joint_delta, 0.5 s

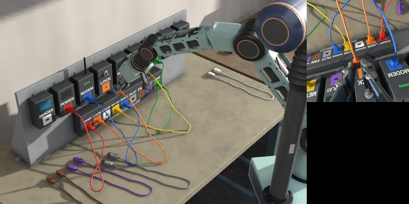R joints -75 32 -23 86 1 30 18, 432 565 221, 44 37 -82, -64 77 0, 15. Torso joints 369. Base. Camera -1042 616 1209, 81 -9 -58, -12 -99 0

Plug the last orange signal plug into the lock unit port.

R527528522455512511476485 B500500500
